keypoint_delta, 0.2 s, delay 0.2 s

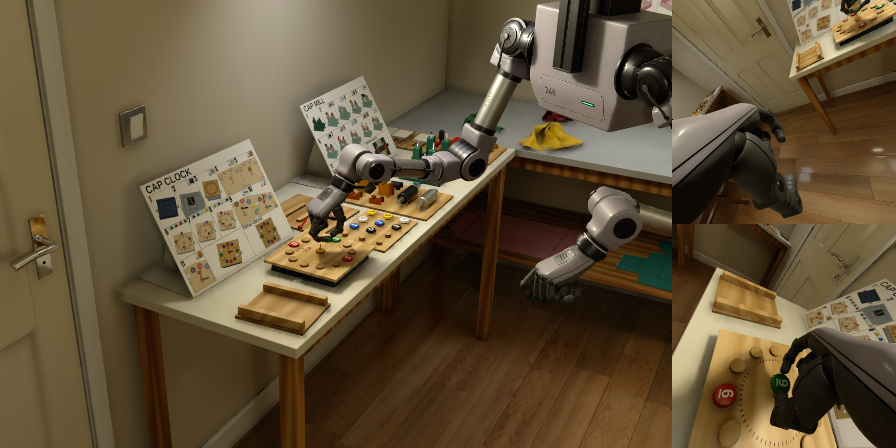R -22 958 1952, 1 100 0, -86 1 -52, 13, tips 15 26 109, 22 63 110, 5 45 63, -12 43 56, -28 40 51. L 438 864 1464, 0 100 0, 100 0 1, 28, tips 16 -17 109, 24 -76 110, 5 -43 74, -11 -40 65, -27 -38 59. Base. Camera 1037, 0 42 91, 100 0 0

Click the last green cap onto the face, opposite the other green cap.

R443530443484501495510500504t502509497i499491496m500499500r500500500l500500500 L500500500495500499504500500t500499500i501500500m500500500r500500500l500500500 B500500500
